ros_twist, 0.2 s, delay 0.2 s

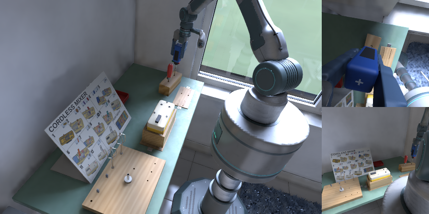R 413 -483 999, 0 1 -100, -96 27 0, 41. Base. Camera 351 767 1661, 8 -75 -66, -97 -20 10

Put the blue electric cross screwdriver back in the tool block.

twist: {linear: {x: 0.000, y: 0.000, z: -0.016}, angular: {x: 0.00, y: 0.00, z: 0.00}}
gripper: {position: 0.031}
cmd_vel: {linear: {x: 0.000, y: 0.000}, angular: {z: 0.00}}
